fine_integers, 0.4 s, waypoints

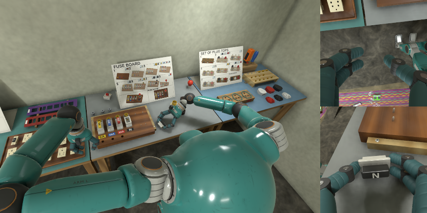R 430 13 22, -16 79 -59, 98 19 0, 44, tips 0 -29 145, 12 32 147, -12 32 146. L 300 441 173, 1 -1 -100, -16 -99 0, 32, tips 0 25 145, 12 -24 147, -12 -24 147. Base. Camera -149 304 856, 63 -29 -72, -35 -93 6
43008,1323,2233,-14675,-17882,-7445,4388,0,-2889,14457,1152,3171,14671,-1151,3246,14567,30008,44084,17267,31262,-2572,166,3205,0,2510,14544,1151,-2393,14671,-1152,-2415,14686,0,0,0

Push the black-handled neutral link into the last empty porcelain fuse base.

43022,1317,3827,-14818,-17883,-7419,2924,0,-251,13488,1152,481,13878,-1151,1367,14169,30021,44087,17277,31263,-2569,169,3181,0,2570,14555,1152,-2383,14677,-1151,-2404,14690,-1,-2,0
